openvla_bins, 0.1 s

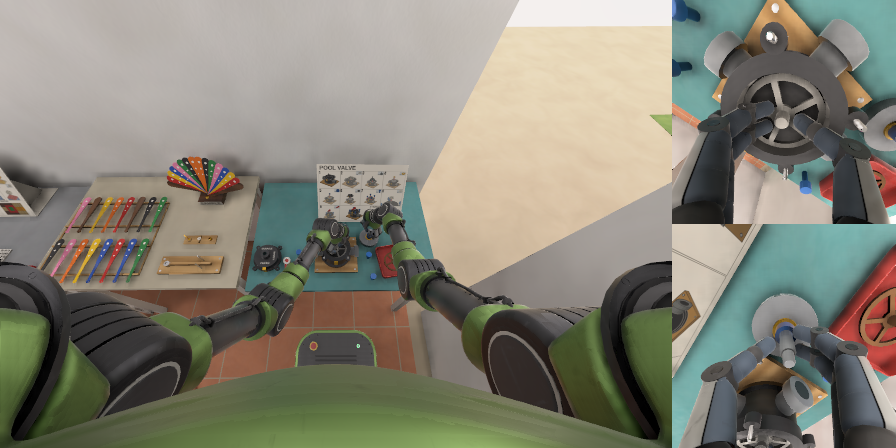R 161 39 1097, 3 52 86, 71 59 -38, 19, tips 0 -18 146, 12 18 147, -12 18 147. L 3 104 1036, -8 54 84, 80 -46 38, 21, tips 0 19 144, 12 -19 146, -12 -20 146. Base. Head 0 60. Camera 1819, 0 -50 -87

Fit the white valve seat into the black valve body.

128 128 128 128 128 128 17 128 130 128 128 127 128 128 126 128 128 127 127 128 128 128 110 128 128 128 128 128 128 128 128 128 128 128 128 128 128
